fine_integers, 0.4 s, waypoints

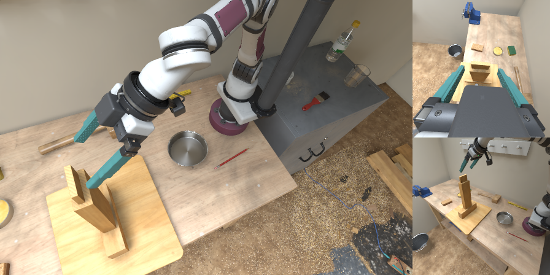R 506 217 439, 68 0 -73, -1 -100 0, 80. Camera 454 442 826, -33 -41 -85, -88 45 13
50621,21681,43935,29197,-82,11558,7965

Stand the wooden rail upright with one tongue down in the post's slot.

50398,21661,44435,29191,-83,11551,7965
